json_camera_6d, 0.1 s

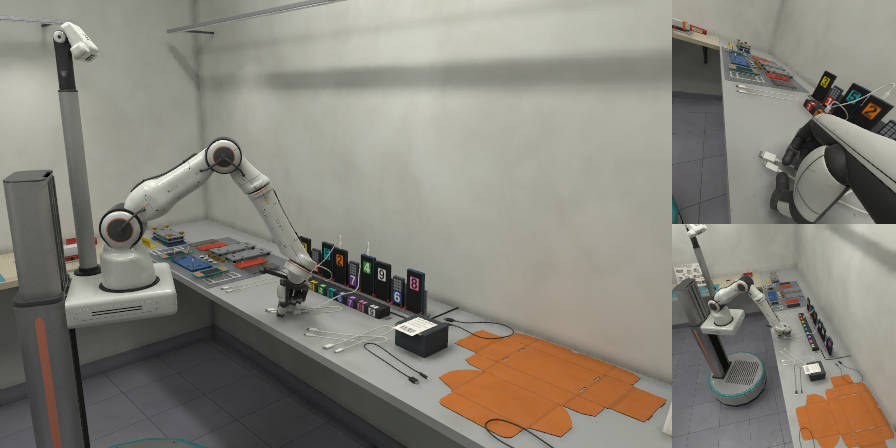R -197 312 1912, -25 91 33, 0 -34 94, 4, tips 25 48 154, 26 85 156, 9 62 105, -14 57 94, -31 55 85. Base. Camera 1538, -1 -97 -24
{"arm": {"position": [-0.197, 0.312, 1.912], "rotation": [-0.968, -0.239, -0.081, 0.005, -0.340, 0.940], "gripper": 0.004, "thumb": [0.025, 0.048, 0.154], "index": [0.026, 0.085, 0.156], "middle": [0.009, 0.062, 0.105], "ring": [-0.014, 0.057, 0.094], "little": [-0.031, 0.055, 0.085]}, "base": [0.000, 0.000, 0.000]}

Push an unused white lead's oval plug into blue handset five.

{"arm": {"position": [-0.197, 0.317, 1.913], "rotation": [-0.968, -0.238, -0.081, 0.005, -0.340, 0.940], "gripper": 0.004, "thumb": [0.025, 0.048, 0.154], "index": [0.025, 0.085, 0.156], "middle": [0.009, 0.062, 0.106], "ring": [-0.014, 0.057, 0.094], "little": [-0.030, 0.056, 0.085]}, "base": [0.000, 0.000, 0.000]}
